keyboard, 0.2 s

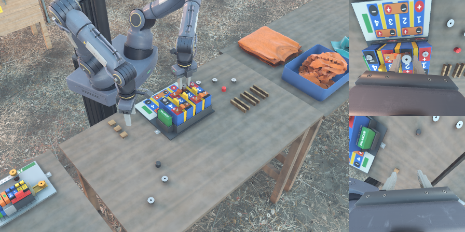R -176 997 951, 1 100 0, -17 0 -99, 57. L 46 1061 1224, 0 100 0, 85 0 52, 32. Base. Camera 1213, 0 72 69, 100 0 0

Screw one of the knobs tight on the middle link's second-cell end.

L> q6
